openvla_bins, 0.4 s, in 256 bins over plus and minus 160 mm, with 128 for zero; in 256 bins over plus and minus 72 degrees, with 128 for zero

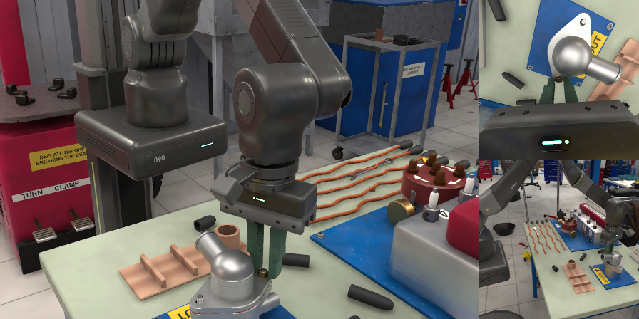R 34 137 638, -1 92 39, -86 -20 46, 16. Camera 465, 1 -92 -39

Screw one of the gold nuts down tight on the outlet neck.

125 128 128 128 78 107 1
